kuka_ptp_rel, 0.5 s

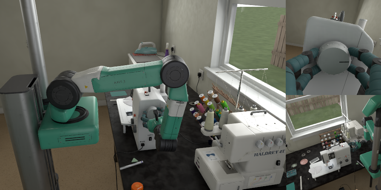R joints 11 74 116 79 88 -112, 425 182 233, 0 100 0, 98 0 21, 52, tips 19 -33 146, 18 35 146, -18 33 146, -18 -32 146. Torso joints 927. Camera 179 -853 795, 17 90 -40, 98 -19 0

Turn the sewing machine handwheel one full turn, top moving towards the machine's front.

PTP_REL {A1 -0.04, A2 0.13, A3 0.01, A4 0.08, A5 0.17, A6 -47.47}
GRIP(37.2)
SET_middle({middle_x 0.5, middle_y 1.0, middle_z 0.1})
